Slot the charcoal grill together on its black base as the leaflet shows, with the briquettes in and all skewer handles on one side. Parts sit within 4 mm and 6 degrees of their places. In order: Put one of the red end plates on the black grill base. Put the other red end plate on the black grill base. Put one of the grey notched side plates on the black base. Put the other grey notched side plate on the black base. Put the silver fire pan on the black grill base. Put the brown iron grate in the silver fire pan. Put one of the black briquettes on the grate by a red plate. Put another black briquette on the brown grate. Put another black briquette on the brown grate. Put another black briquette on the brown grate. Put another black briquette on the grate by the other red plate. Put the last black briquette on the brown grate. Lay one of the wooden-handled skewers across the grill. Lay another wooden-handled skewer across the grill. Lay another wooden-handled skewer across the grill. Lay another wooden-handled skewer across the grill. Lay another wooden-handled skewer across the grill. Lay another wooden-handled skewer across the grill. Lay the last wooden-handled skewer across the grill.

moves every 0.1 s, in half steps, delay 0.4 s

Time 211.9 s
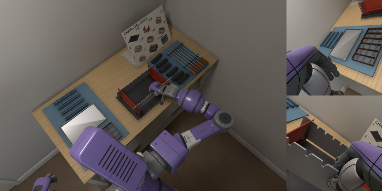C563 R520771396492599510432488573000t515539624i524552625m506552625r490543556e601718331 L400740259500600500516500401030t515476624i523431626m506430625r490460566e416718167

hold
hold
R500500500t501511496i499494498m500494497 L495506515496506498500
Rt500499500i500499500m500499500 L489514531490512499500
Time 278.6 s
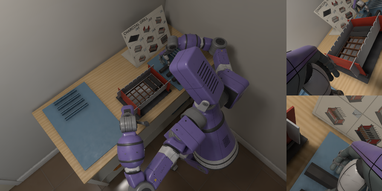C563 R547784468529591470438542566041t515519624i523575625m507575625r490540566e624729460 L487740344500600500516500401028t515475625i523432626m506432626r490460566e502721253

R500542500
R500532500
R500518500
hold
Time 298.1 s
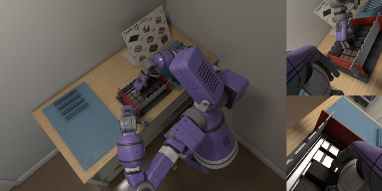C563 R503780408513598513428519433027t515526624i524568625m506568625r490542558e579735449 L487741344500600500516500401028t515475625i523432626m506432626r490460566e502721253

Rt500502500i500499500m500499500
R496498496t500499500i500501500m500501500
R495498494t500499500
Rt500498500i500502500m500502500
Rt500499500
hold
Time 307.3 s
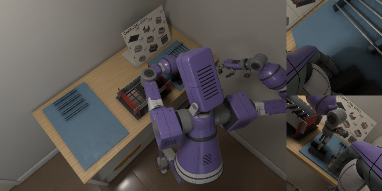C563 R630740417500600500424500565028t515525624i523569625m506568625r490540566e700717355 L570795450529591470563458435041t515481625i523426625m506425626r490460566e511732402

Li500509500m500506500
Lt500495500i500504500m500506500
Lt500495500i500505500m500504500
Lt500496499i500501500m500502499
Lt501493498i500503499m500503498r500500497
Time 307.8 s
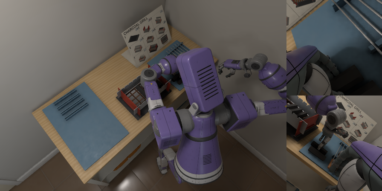C563 R630741417500600500424500565028t515525624i523569625m506568625r490540566e700717355 L570795450529591470563458435029t515476625i523431625m506431626r490460566e512732402

hold
Lt501491498i499505499m500505499r500500497
Lr500500497
hold
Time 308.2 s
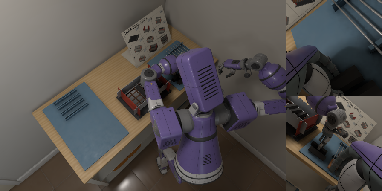C563 R630740417500600500424500565028t515525624i523569625m506568625r490540566e700717355 L570795450529591470563458435027t515474625i524433626m506432625r490460565e512732402

Lr500500497
hold
L500496500r500499498
L500480500
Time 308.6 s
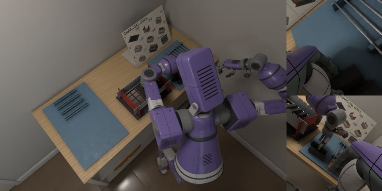C563 R630740417500600500424500565028t515525624i523569625m506568625r490540566e700717355 L570795450529591470563458435026t515474624i523433626m506433626r490460561e512732402

L500460500
L500432500r500499499
L498410498500502498500e490450501
L489396493500508500500e484442498
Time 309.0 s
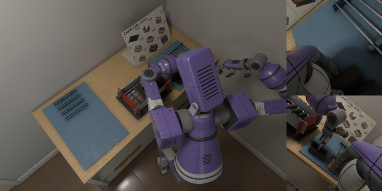C563 R630740417500600500424500565028t515525624i523569625m506568625r490540566e700717355 L570793450529591470563458435026t515474624i523433626m506433626r490459559e511731402

L479396486500512500500e471444491
L463410474500522500500e458452486
L448426465500530502500
L440452458502536502500
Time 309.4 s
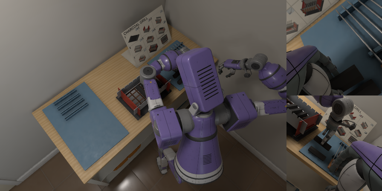C563 R630740417500600500424500565028t515525624i523569625m506568625r490540566e700717355 L569776449529591470562458433026t515474624i523433626m506433626r490458558e509722402

L437476454502536502500
L435490454502536502500
L433496454500538502500
L433500454500538500500
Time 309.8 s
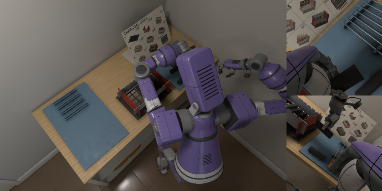C563 R630740417500600500424500565028t515525624i523569625m506568625r490540566e700717355 L559761442522591466548459422026t515474624i523433626m506433626r490458558e497714398

L435500454500538500500e432504446
L437500454502538500500e436500442
L435500452502538502500
L435500454502536500500
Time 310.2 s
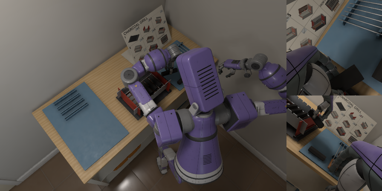C563 R630741417500600500424500565028t515525624i523569625m506568625r490540566e700717355 L544760433511592463525461411026t515474624i523433626m506433626r490458558e482716388

L435500454502538500500t500492498m500505498
L433498452502538500500
L435500450502538500500
L437500452502536500500
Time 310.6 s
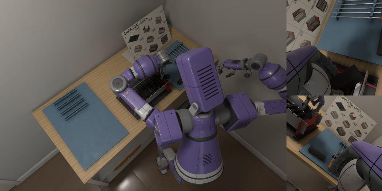C563 R630741417500600500424500565028t515525624i523569625m506568625r490540566e700717355 L531760423501593463501463407026t515474624i523433626m506433626r490458558e468717376

L435500452502538500500
L433498452502538500500
L435500454500538500500
L435500452500538500500
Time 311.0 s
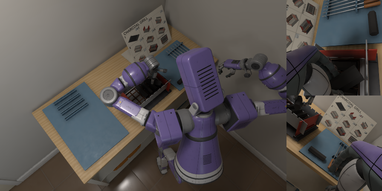C563 R630740417500600500424500565028t515525624i523569625m506568625r490540566e700717355 L517760413491594466476465409026t515474624i523433626m507433625r490458558e458719360

L435500452502538498500
L437500454502536498500
L440502458502534498500
L452502467500528500500
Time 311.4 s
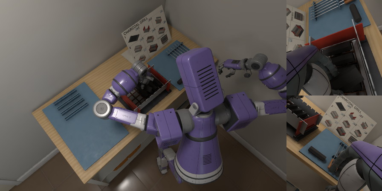C563 R630740417500600500424500565028t515525624i523569625m506568625r490540566e700717355 L502760404483594471452466419026t515474624i523433626m507433625r490458558e452721342

L466504477500520500500
L483504488
hold
hold
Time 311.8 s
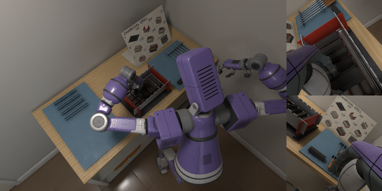C563 R630740417500600500424500565028t515525624i523569625m506568625r490540566e700717355 L490760395478595478433469432026t515474624i523433625m507433625r490458558e450721327

hold
hold
L500516500
L498534500
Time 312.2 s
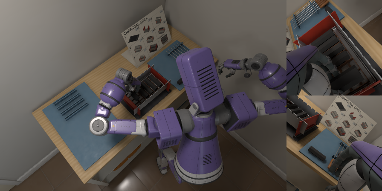C563 R630740417500600500424500565028t515525624i523569625m506568625r490540566e700717355 L487761394477595478431469435026t515474624i523433625m507433625r490458558e450721325

L498554500500500502500
L500564500
L502558500
L500546500
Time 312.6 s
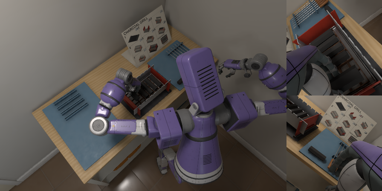C563 R630740417500600500424500565028t515525624i523569625m506568625r490540566e700717355 L487764394477595478431468435026t515474624i523433626m507433625r490458558e451722324

L500534500
L500526500
hold
L500504500
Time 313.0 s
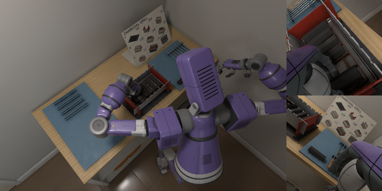C563 R630740417500600500424500565028t515525624i523569625m506568625r490540566e700717355 L487776394476595478431468435026t515474624i523433625m507433625r490458558e451724324

hold
hold
L502500502t500496499i500502499m500502499
L502498504t500499500i500501500m500501500
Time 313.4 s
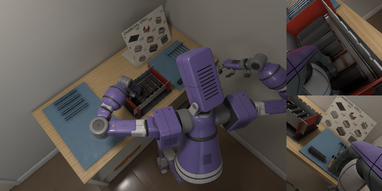C563 R630740417500600500424500565028t515525624i523569625m506568625r490540566e700717355 L487779394476595478431468435026t515474624i523433625m507433625r490458558e451724324

L504498504t500501500i500499500m500499500
L505498506t500501500i500498500m500498500
L504498504t500502500i500497500m500497500
Li500496500m500496500r500500501
Lm500498500r500501504
Lr500501505
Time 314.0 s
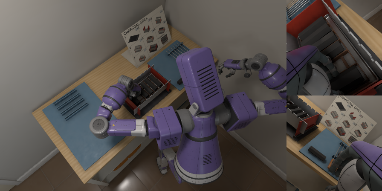C563 R630740417500600500424500565028t515525624i523569625m506568625r490540566e700717355 L488779395476595478431468435029t515476624i523433625m507432625r490458558e451724325

Lt500496500i500503500m500504500r500502507
L498502498504500496500t500494500i500505500m500506500r500501505
L496502496507500491500i500505500
L496504496509500489500t500495500i500505500m500500499
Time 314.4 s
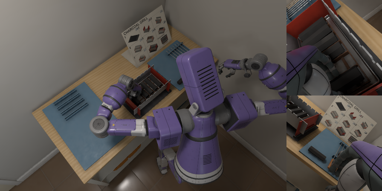C563 R630740417500600500424500565028t515525624i523569625m506568625r490540566e700717355 L488779395476595478431468435034t515477624i523429625m507429626r490459561e451724325

L496504496509500491500t500497499i500502499m500502499r500500499
L498504498505500493500t500495498i500502499m500503499r500500497
Lm500504499
L500502500t501495499r500500497
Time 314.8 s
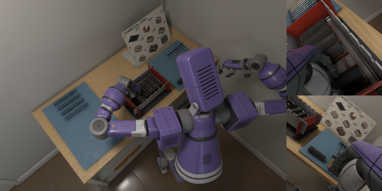C563 R630740417500600500424500565028t515525624i523569625m506568625r490540566e700717355 L488779395481597482429474434023t515472624i523434625m507434625r490460566e451724321

Lr500500497
hold
Lr500499498
hold
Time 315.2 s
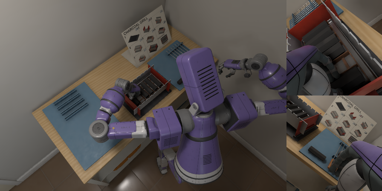C563 R630740417500600500424500565028t515525624i523569625m506568625r490540566e700717355 L488780395484597485429478433021t515471624i523435625m507434625r490460563e451723319

hold
L500500500t500498500m500502500
L500498500t499500500i500501500m500501500r500501500
L502490502t500501500i500499500m500499500
L505478506t500502500i500498500m500498500
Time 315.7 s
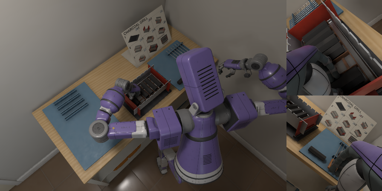C563 R630740417500600500424500565028t515525624i523569625m506568625r490540566e700717355 L488780395484597485429478433021t515471624i523435625m507434625r490459560e451723319

L505464506t500503500i500496500m500496500r500500501
L504452504t500509500i500491500m500491500r500500503
L513434507500494500500r500500504
L528422515498486502500r500500504
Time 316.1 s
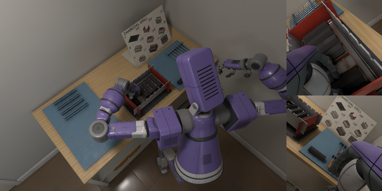C563 R630740417500600500424500565028t515525624i523569625m506568625r490540566e700717355 L488778395484597485429478434023t515472624i523435625m507434625r490460560e451723320

L547434527496476502500i500497500r500500503e498486557
Re500502500 L564460538496468502500t500501500e501486574
L573480543496462502500
L575494543496462502500
